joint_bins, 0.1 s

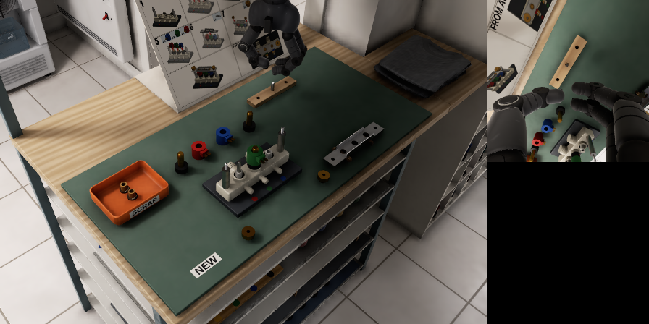R joints 120 27 -130 88 -68 27 -56, 863 -237 115, -2 -3 -100, -92 -38 3, 10, tips 0 -17 159, 15 15 160, -15 15 160. Torso joints 605. Base. Camera 298 534 785, 44 -54 -72, -75 -66 4

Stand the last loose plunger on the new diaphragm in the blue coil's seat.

125 128 127 126 129 126 124 16 128 128 128 128 128 128 128 128 128 128 128 128 128
